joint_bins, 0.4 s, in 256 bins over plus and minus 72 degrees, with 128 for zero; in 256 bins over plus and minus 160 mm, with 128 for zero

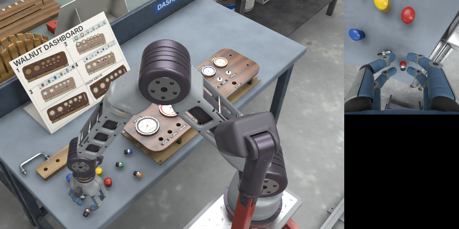R joints -42 32 118 -5 26 -156, 649 331 49, 9 3 -100, -92 -38 -9, 23, tips 19 -20 146, 18 20 146, -18 20 147, -18 -20 147. Torso joints 441. Base. Camera 0 626 1184, 46 -48 -74, -72 -69 0

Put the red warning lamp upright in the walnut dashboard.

128 129 128 128 127 128 46 128 128 128 128 128 128 128 128 128 128 128 128 128 128 128 128
